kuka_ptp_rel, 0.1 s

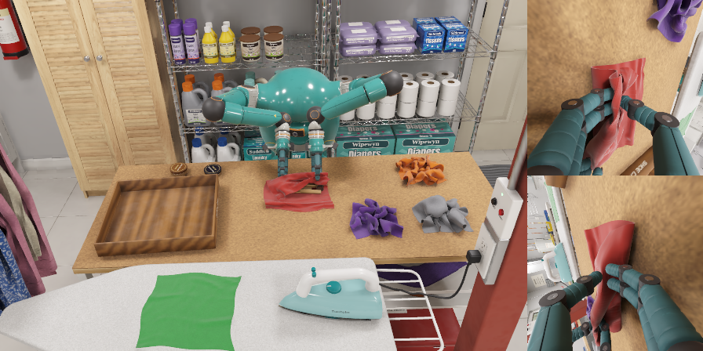R joints 135 53 -97 143 46 -97 -56, 481 -74 40, 81 -1 -59, -59 1 -81, 5, tips 0 -26 144, 12 -5 144, -12 -4 145. L joints 150 56 -105 122 -103 70 100, 529 59 59, 56 0 -83, 83 0 56, 1, tips 0 13 144, 12 -5 145, -12 -4 145. Torso joints 333. Base. Camera 1967 -32 1102, -81 -6 -58, -4 100 -5

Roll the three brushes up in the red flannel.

R: GRIP(4.7)
L: PTP_REL {A1 -0.04, A2 0.05, A3 0.00, A4 -0.29, A5 0.08, A6 -0.06, A7 -0.35}
L: SET_thumb({thumb_x 0.0, thumb_y 6.0, thumb_z 2.0})
L: SET_index({index_x 0.0, index_y -8.1, index_z 2.0})
L: SET_middle({middle_x 0.0, middle_y -8.0, middle_z 2.0})
